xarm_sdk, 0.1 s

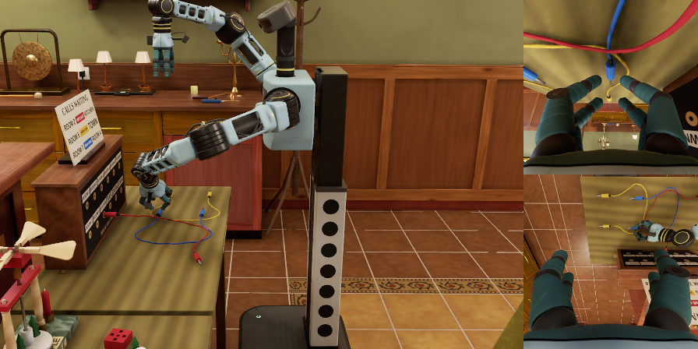R 471 -54 478, 0 0 -100, 0 100 0, 112, tips 19 -66 131, 19 66 131, -19 66 131, -19 -66 131. L 492 101 52, -4 -62 -78, 100 -5 -1, 23, tips 18 20 131, 19 -20 131, -19 -19 131, -19 19 131. Base. Camera 165 1859 749, -2 -95 -32, -100 2 1
right.set_servo_cartesian([471.4, -54.0, 478.4, -179.8, -0.1, -180.0])
right.set_gripper_position(850)
right.move_thumb(18.6, -65.8, 131.2)
right.move_index(18.6, 65.7, 131.2)
right.move_middle(-18.6, 65.7, 131.2)
right.move_ring(-18.6, -65.7, 131.2)
left.set_servo_cartesian([491.7, 101.2, 52.1, -179.6, 38.3, 87.2])
left.set_gripper_position(177)
left.move_thumb(18.4, 19.7, 130.9)
left.move_index(18.6, -19.8, 130.6)
left.move_middle(-18.6, -19.4, 131.0)
left.move_ring(-18.6, 19.3, 131.3)
base.move(0.0, 0.0, 0.0)

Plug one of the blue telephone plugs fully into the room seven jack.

right.set_servo_cartesian([471.5, -54.2, 478.3, -179.8, -0.2, -180.0])
left.set_servo_cartesian([492.0, 92.8, 26.4, -180.1, 38.0, 87.7])
left.move_thumb(19.1, 20.2, 130.0)
left.move_index(18.6, -20.2, 130.3)
left.move_middle(-18.6, -19.1, 131.2)
left.move_ring(-18.6, 19.1, 131.1)
